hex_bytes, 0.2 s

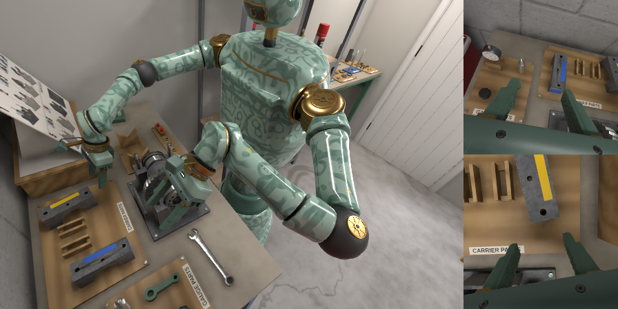R -376 588 465, -18 97 -18, -71 0 70, 61. L -111 434 262, -58 71 -41, -58 0 81, 61. Base. Camera 1501, 8 68 73, 99 -11 0

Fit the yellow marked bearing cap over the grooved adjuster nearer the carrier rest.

8008008008008008007258008008008008008007258AD800800
